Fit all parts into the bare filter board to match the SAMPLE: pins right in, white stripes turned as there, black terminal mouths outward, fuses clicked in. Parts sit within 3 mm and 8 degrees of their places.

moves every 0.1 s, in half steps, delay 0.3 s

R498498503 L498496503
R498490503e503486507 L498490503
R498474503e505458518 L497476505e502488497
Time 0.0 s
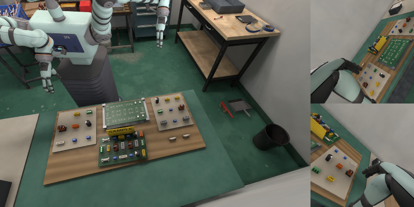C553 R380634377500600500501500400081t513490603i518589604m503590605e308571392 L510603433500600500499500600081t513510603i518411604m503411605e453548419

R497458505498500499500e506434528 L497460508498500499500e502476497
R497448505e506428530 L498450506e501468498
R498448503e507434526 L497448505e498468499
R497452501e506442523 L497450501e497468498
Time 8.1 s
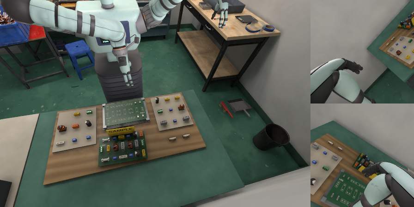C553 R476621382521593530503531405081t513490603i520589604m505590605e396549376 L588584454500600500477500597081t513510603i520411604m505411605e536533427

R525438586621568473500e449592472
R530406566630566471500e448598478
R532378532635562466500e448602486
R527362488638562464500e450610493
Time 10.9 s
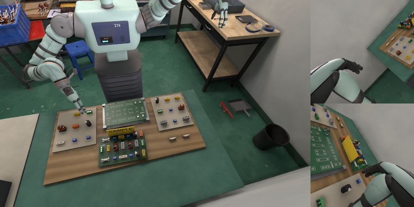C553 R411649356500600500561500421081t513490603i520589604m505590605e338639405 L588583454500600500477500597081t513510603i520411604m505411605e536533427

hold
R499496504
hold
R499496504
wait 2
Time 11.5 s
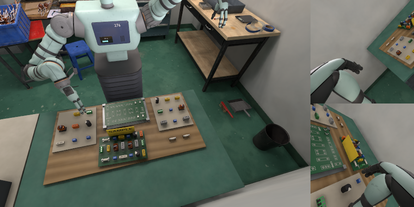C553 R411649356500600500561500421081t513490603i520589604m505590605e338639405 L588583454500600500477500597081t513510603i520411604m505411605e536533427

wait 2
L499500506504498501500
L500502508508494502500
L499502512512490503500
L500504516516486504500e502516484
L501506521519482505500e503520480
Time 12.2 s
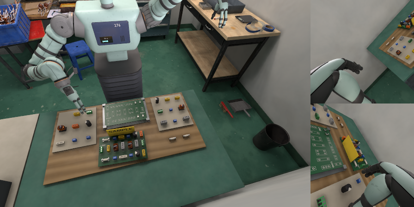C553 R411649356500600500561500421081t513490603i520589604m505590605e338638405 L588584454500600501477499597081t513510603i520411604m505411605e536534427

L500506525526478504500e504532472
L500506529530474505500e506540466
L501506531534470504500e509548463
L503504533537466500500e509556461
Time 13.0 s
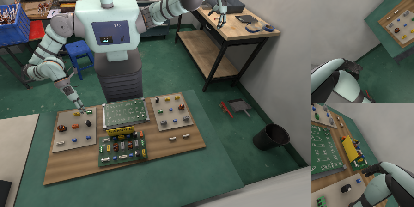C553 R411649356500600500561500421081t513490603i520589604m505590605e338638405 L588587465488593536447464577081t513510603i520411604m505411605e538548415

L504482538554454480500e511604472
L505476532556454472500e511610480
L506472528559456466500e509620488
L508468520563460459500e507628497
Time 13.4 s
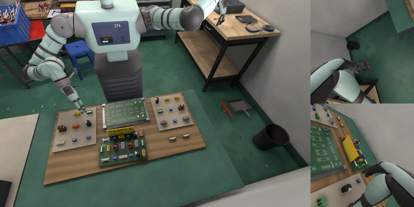C553 R411649356500600500561500421081t513490603i520589604m505590605e338639405 L589585474477576561424447538081t513510603i520411604m505411605e541566407

L510464511565468451500e502634509
L513462499566476447500e500638525
L515466487568484446500e497642540
L516492477568490456500e491644555
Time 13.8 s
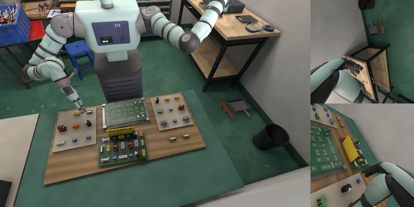C553 R411649356500600500561500421081t513490603i520589604m505590605e338639405 L590579481469550581408464487081t513510603i520411604m505411605e543591405

L508540475565480484500e483644572
L493588484567458511500e473640590
R500496502 L478616497573440521500e463630606
L467618501585436515500e455618623
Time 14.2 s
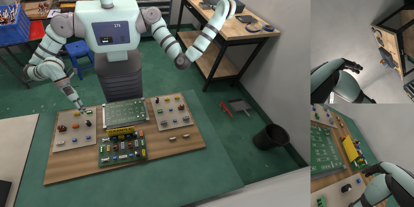C553 R411649356500600500561500421081t513490603i520589604m505590605e338639405 L593572478470517594406514468081t513510603i520411604m505411605e543622413

L477596468600460503500
L502550394603506491500e477560618
L509490317602534493500e510522589
L483444252616520494500e541496571
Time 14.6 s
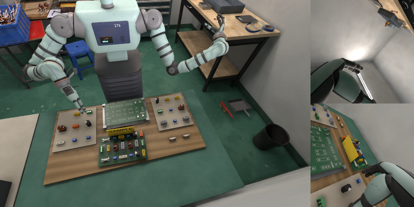C553 R411649356500600500561500421081t513490603i520589604m505590605e338638405 L588593474439462569421531447081t513510603i520411604m505411605e535652437

L438454200641486483500e562480570
L398526187653456459500e567470573
L373614214643442431500e567462565
L351648266608440406500e558458532
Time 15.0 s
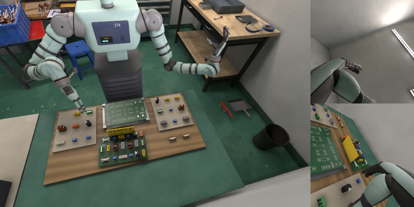C553 R411649356500600500561500421081t513490603i520589604m505590605e338638405 L588593435441424526421561498081t513510603i520411604m505411605e536659458

L320612311559444386500e548458487
L296564344521454375500e542458450
L293542382497464370500e537456437
L310538425484470367500e535450438
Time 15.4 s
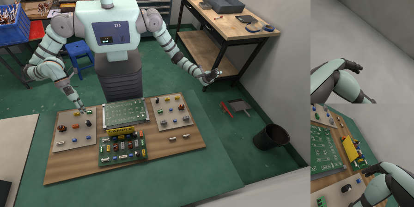C553 R411649356500600500561500421081t513490603i520589604m505590605e338638405 L560613370425475439444573540081t513510603i520411604m505411605e548652468

L334540464476474365500e534446442
L364538493469476370500e532444444
L409524510470476388500e528444451
L473504510493470435500e521458470
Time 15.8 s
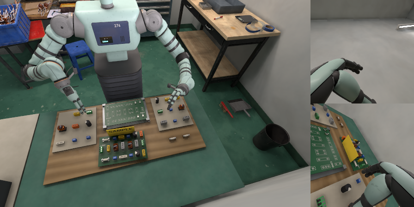C553 R411649356500600500561500421081t513490603i520589604m505590605e338638405 L517629342457537418516593533081t513510603i520411604m505411605e554644455

L530490505517460490500e513478489
L558492507533456526500e506492501
L560500514538460538500e502502509
L552510522540464538500e500506510
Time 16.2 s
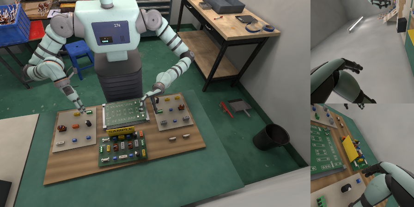C553 R410649356500600500561500421081t513490603i520589604m505590605e338638405 L500636341507539408571563532081t513510603i520411604m505411605e559636447

L540516532543470535500e498506510
L528518539542476530500e498506510
L518520545541482526500e498508508
L511518550540486522500e498508508
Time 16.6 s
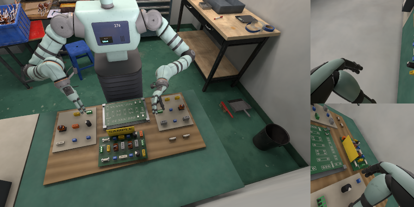C553 R411649356500600500561500421081t513490603i520589604m505590605e338639405 L513638344520566427541562567081t513510603i520411604m505411605e560635449

L507514551537492517500e499504506
L502512552536496514500e499502506
L498508551532498512500e499504506
L497504549529500509500e499502504
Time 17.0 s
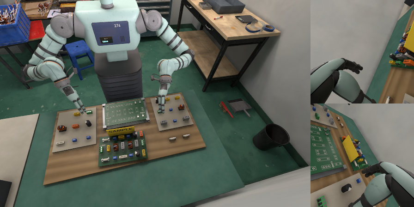C553 R411649356500600500561500421081t513490603i520589604m505590605e338639405 L517645355513589455519542589081t513510603i520411604m505411605e559637451

L495502546527502508500e499502504
L496500542523504505500e499502504
L498498536519506505500e500502502
L497496530516504504500e500502502
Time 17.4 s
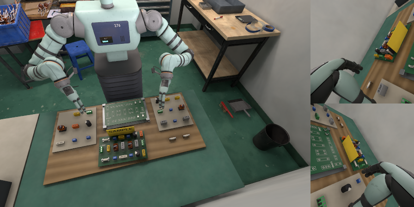C553 R411649356500600500561500421081t513490603i520589604m505590605e338638405 L517648367505598479515520597081t513510603i520411604m505411605e559638454

L498496526512504503500e500500500
L497496522510504502500e500500500
L498498518508504500500
L499496512e498500500
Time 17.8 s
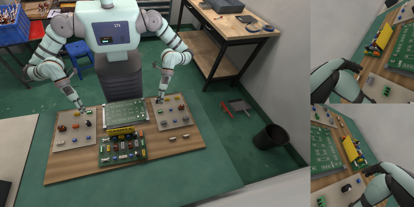C553 R411649356500600500561500421081t513490603i520589604m505590605e338639405 L516649376501600494518506598081t513510603i520411604m505411605e559639455

L501496506502500500500
hold
hold
hold
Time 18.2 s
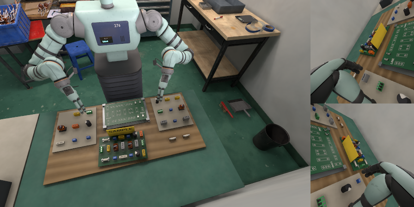C553 R411649356500600500561500421081t513490603i520589604m505590605e338638405 L515649380500600499521500598081t513510603i520411604m505411605e559639456

hold
hold
L499496504
L499494504
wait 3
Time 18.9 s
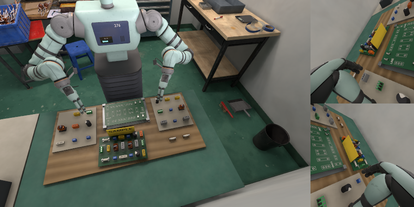C553 R411649356500600500561500421081t513490603i520589604m505590605e338638405 L515649380500600500521500598081t513510603i520411604m505411605e559639456

R499506504500502498500t500505501i500492501m500494500 L498508500500498500500t500495501i500508501m500506500
R499518506500506498500t500511501i500486501m500489500 L499518496500494500500t500489501i500514501m500511500
R499532514500516500500t500512501i500486501m500488500 L501532488500484500500t500488501i500514501m500512500
R499544522500526500500t500513500i500489500m500488500 L501544480500474500500t500487500i500511500m500512500
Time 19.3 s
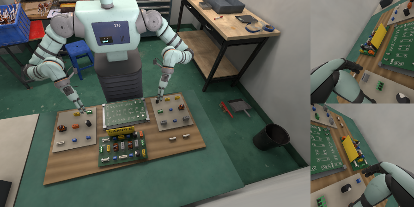C553 R411649356500600500561500421081t513490603i520589604m505590605e338638405 L515649380500600500521500598081t513510603i520411604m505411605e560638456

R498552526500534500500t500512500i500489500m500488500 L500552473498466500500t500488500i500511500m500512500e459540492
R499556531500538500500t500512500i500489500m500488500 L499556467498460500500t500488500i500511500m500512500e451544489
R500554529500536500500t500512500i500489500m500488500 L501554469500464500500t500488500i500511500m500512500
R500548525500530500500t500511500i500495500m500488500 L500548475500470498500t500489500i500505500m500512500
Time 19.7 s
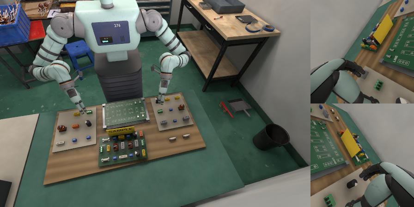C553 R410658359501600500549500413057t513504605i520572606m505575605e339643410 L516658376500600500506500600057t513496605i520428606m505425605e556643456

R500536516500520502500t500509500i500494500m500495500 L499536485499480498500t500491500i500506500m500505500
R500522510500510502500t500503500m500495500 L499522494498490500500t500497500m500505500
R501510506i500499500m500499500 L500510500i500501500m500501500
Rt501508498i500495499m500494499 Lt500492498i500505499m500506499
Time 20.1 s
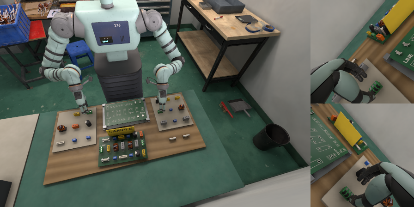C553 R410670365501600500525500403031t513517605i520561606m505560605e343652421 L516670370500600501481499598031t513483605i520439606m505440605e546651453

Rt500502500i500499500m500499500 Lt500498500i500501500m500501500
Rt500507499i500495499m500496499 Lt500493499i500505499m500503499
Rt499498500i500501500m500501500 L500498502t500502500i500499500m500499500
R500506502t500498500 L500506502t500502500m500499500
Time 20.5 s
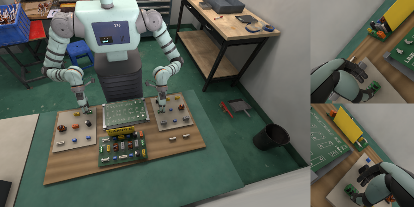C553 R410672366500600500523500403021t513523604i520557605m505556605e344654423 L516672369500600500478500598021t513477604i520443605m505444605e545652454

R500516502 L500516502
R500520500 L500518502498498500500
R500518500t500501500i500498500m500498500 L499518504t500499500i500502500m500502500
R500512502t500504500i500496500m500496500 L499514504t500496500i500504500m500504500
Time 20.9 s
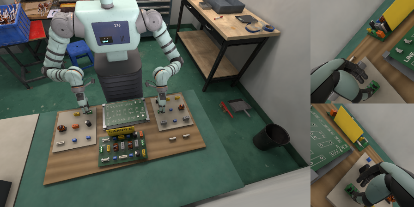C553 R410673366500600500523500403021t513523604i520556605m505556605e344654423 L516674369500600500478500598021t513477604i520444605m505444605e545652454

R500506502i500496500m500496500 L500508502i500505500m500504500
R500502502i500495500m500495500 Li500505500m500504500
Rt500503500i500495500m500495500 Lt500497500i500505500m500504500
Ri500495500m500495500 Li500505500m500504500
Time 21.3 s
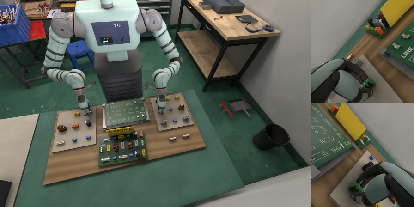C553 R410677365500600500523500403018t513524604i520554605m505554605e344654425 L516678369500600500477500597018t513476604i520446605m505446605e544653456

Rt500498500i500495500m500495500 Lt500501500i500505500m500505500
Rt500502499i500499499m500499499 Lt500499500i500501500m500501500
Rt500507498i499498499m500498499 L500496502t500494499i499502499m500501499
R500490502t501513497i499497499m500498498 L500490502t501488497i499503498m500502498
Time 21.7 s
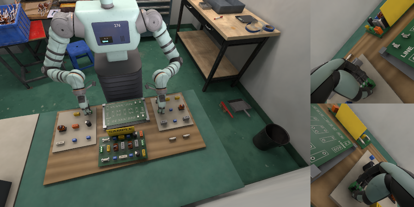C553 R410678365500600500523500403011t513526604i520550606m505550605e344654425 L516678369500600500477500597012t513474604i520450606m505450605e544653456

R500480502t501511497i499497499m500497498 L500482502i499504498m500504498
R500470502t501510497i499495498m499495498 L500470502t501489497i499506498m499506498
R500466502i499494498m499494498 L501464502
R500476502 L501476502
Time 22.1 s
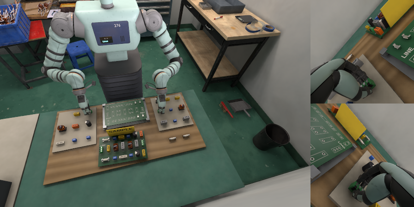C553 R410676365500600500523500403010t513527604i520550606m506550605e344654425 L516677369500600500477500597010t513473604i520450605m506450605e544653456

Lm500505498
hold
hold
R504490501500494500500 L496490501500504500500
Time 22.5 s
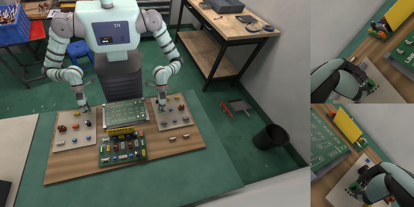C553 R410671365500600500523500403010t513527604i520550605m505549605e345654423 L516672369500600500477500597010t513473604i520451605m505451605e544652454

R508484500500488500500 L491484502500512500500
R516488500498472500500 L483486504500528500500
R527494498499454498500 L474492504500544500500
R534496496500440498500 L466496506500558500500
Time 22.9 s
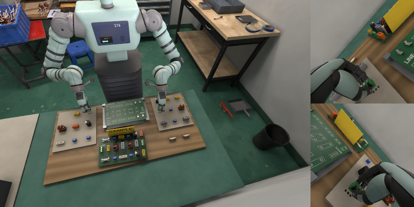C553 R411670365500600500526500403010t513527604i520549605m505549605e344654422 L515671369500600500480500598010t513473604i520451605m505451605e545652454

R538496494500432500500 L459498509500566500500
R542496495499428498500 L457498509502570500500
R542496495499426498500e504474456 L457498509501572502500
R541496493500428498500e515478452 L457498507500572502500e506484475
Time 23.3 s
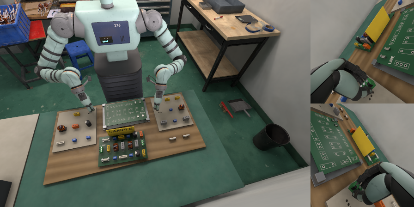C553 R417670364500600500559500420009t513527604i520549605m505549605e341648416 L509670370501600500516500599010t513473604i520451605m505451605e549648453

R543496493501428496500e523480446 L457496509500570502500e499486467
R543496493501426496500e533482444 L457496509502570500500e497486458
R542496495500428498500 L457496509502570500500e490486453
R538496496500436498500 L461496507500564502500
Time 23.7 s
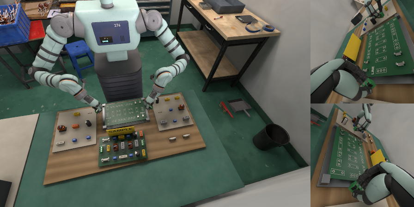C553 R427670363501600500593499463009t513527604i520549605m505549605e342642406 L499670372501600500565500576010t513473604i520451605m505451605e553644449

R531496497500448498500 L468496505500552502500
R521496499499466498500 L478496505502534500500
R510496500500482498500 L488498506500518500500
R503500503 L495500503
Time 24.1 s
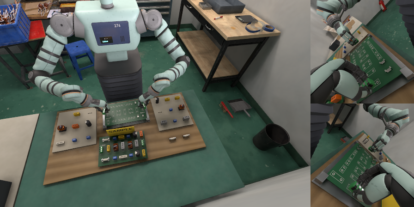C553 R436670361502600501599498514009t513527604i520549605m505549605e350639394 L490670373500600500594500535010t513473604i520451605m505451605e551641440

R501502504 L500502502
R500502502 L500502502
R500502502 L500502502
hold
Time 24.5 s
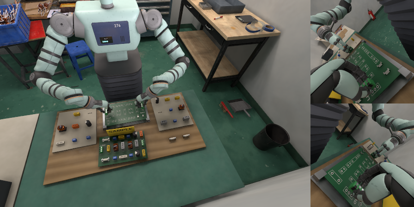C553 R438670361503600502597497526009t513527604i520549605m505549605e354638390 L488670373500600500597500524010t513473604i520451605m505451605e550640436

hold
R500498502
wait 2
R498500501498500500500 L500500502
R498504501 L500504502500498502500
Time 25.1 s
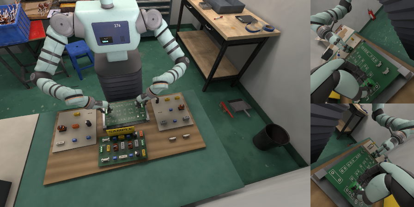C553 R438671361503600502597497526009t513527604i520549605m505549605e355638391 L488671373500600500597500524010t513473604i520451605m505451605e549640437

R500506502 L500506502
R500506502 L501506502
R500506502 L501504502
R500504502 L500504502
R500504502 L498504501
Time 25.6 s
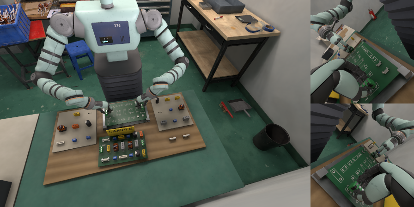C553 R438672361503600501597497526009t513527604i520549605m505549605e355639391 L488672373499600500597501525010t513473604i520451605m505451605e549641437

R500502502 L500504502
R500500502
Rt500509498
hold
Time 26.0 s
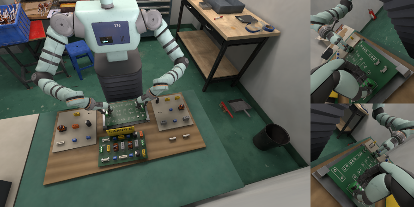C553 R438674361503600501597497526009t513527604i520549605m505549605e355640392 L488674373499600500597501525010t513473604i520451605m505451605e549642438

hold
R500500502 L500500502
R500502502t500508498i499496499m500496498 L500502502t501492498i499504499m500504499
R500502502t500503499i500499499m500499499 L500502502t500497499i500501499m500501499
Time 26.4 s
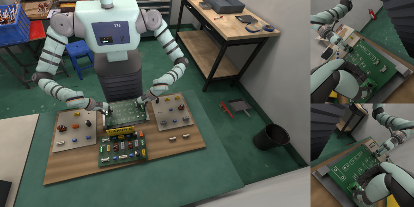C553 R438674361503600501597497526010t513527604i520549605m505549605e355640392 L488674373499600500597501525010t513473604i520451605m505451605e549642438

Rt500499500i500501500m500501500 Lt500501500i500499500m500499500
Rt500498500i500501500m500501500 Lt500501500i500499500
R500496502t500498500i500502500m500502500 L500494502t500502500i500498500m500498500
R500484502t500497500i500503500m500502500 L500484502t500502500i500497500m500497500
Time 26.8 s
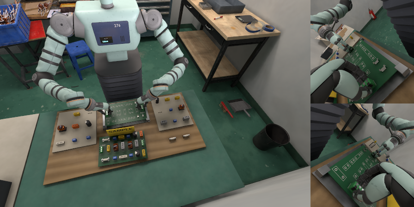C553 R438675361503600501597497526010t513527604i520549605m505549605e355640392 L488675373499600500597501525010t513473604i520451605m506450605e548642438

R498472501500502500500t500497500i500504500m500503500 L502472499500498500500t500504500i500496500m500496500
R490466498500512500500t500498500i500504500m500504500 L514462491500490500500t500502500i500496500m500496500
R479468491500522500500 L531458482500478500500t501500500i500498500m500498500
R464480486500540502500e466496521 L553470467500462500500t500499500e515488508
